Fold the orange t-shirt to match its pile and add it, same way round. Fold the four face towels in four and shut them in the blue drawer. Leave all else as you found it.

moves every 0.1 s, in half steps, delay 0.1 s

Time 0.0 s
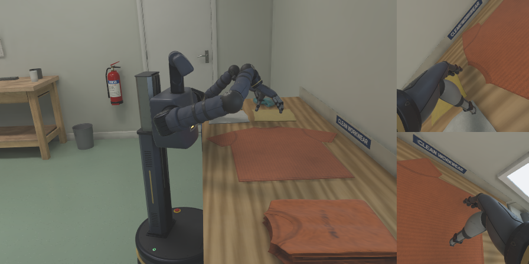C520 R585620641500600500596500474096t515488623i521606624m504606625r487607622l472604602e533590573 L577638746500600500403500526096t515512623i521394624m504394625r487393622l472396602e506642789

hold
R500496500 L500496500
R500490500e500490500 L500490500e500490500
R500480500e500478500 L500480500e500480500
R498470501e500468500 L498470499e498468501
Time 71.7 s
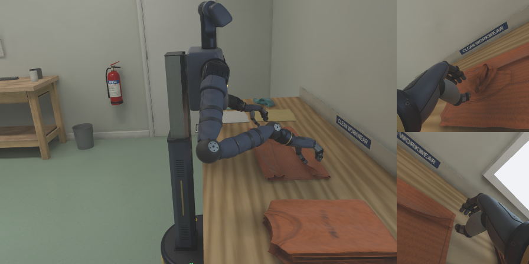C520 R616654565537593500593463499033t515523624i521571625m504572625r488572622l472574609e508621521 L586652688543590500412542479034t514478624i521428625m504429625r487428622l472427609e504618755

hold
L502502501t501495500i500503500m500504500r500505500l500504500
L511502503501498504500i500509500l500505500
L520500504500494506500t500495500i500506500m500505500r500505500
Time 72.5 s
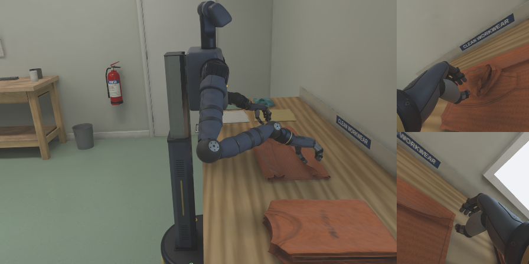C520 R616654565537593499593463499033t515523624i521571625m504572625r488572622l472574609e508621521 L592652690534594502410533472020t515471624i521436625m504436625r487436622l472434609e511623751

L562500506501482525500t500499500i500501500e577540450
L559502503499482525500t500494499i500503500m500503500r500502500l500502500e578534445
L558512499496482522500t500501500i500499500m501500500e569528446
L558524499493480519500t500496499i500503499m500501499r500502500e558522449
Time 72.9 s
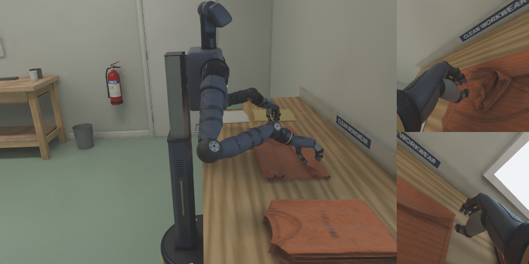C520 R616654565537593499593463499033t515523624i521571625m504572625r488572622l472574609e508621521 L605653692516599505410517460015t515468624i521438625m504437625r488437622l472435609e527632741

L554542498493478517500t500500501i500501500m500502500e544518451
L543554496494478514500t500497500i500502500m500501500
L520552492494486508500t501493498i500504499m500502500
L496542487497492503500t500501500i500499500m500499500
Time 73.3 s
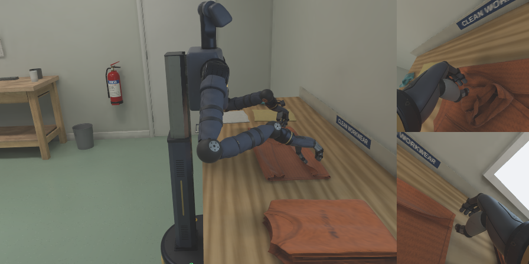C520 R616654565537593499593463499033t515523624i521571625m504572625r488572622l472574609e508621521 L616661691502600501416502446011t515466624i521440625m504439625r488439622l472437609e537636730

L483530486i500499501m500501501
L484518488i500498501
L487508491t500499500m500501500r500505500l500505500
L487502491t500493499i500504499m500502499r500506500l500506500
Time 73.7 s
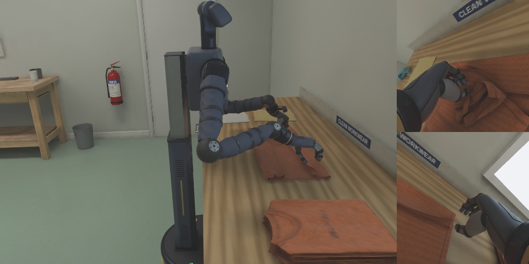C520 R616654565537593499593463499033t515523624i521571625m504572625r488572622l472574609e508621521 L614668688500600500418500443011t515466624i521440626m504439626r488439622l472437609e535638727

L484502488t501492498
L478502484t500496499i500502499
L473500479t500501500r500501500l501502500
L470500478i500499500r500501500
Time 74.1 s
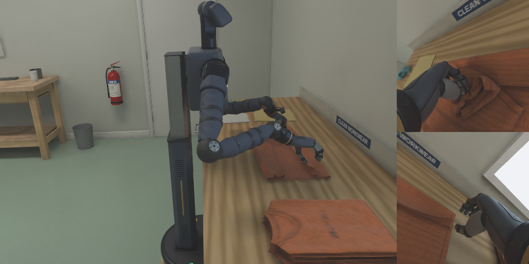C520 R616654565537593499593463499033t515523624i521571625m504572625r488572622l472574609e508621521 L611669686500600500418500443002t516459622i521443625m504441625r488445622l472442609e533639726

L470500478t500503501
L468500478i500499501e490504495
L468500476t500502501
L468500476t499505501i500498501m500499501r500494500l500495500
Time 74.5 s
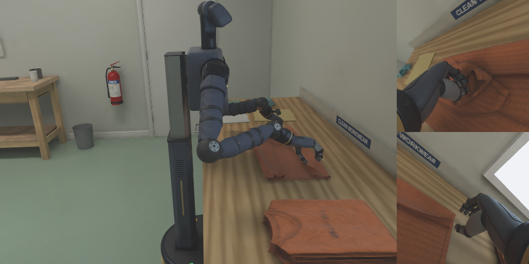C520 R616654565537593499593463499033t515523624i521571625m504572625r488572622l472574609e508621521 L604669681500600500418500443005t516462623i521442625m504441625r488446622l473444609e530640724

L466500477
L466500477m500499500l500495500
L466502479t500501500r500498500l500497500
L468500478
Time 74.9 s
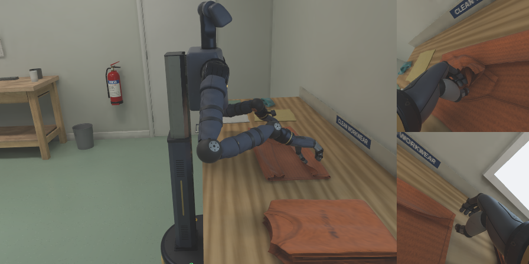C520 R616654565537593499593463499033t515523624i521571625m504572625r488572622l472574609e508621521 L597669675500600500418500443011t515466624i521440626m504440626r488440622l473439609e526642722

L468500476
L468500476
L471500480
L473500479
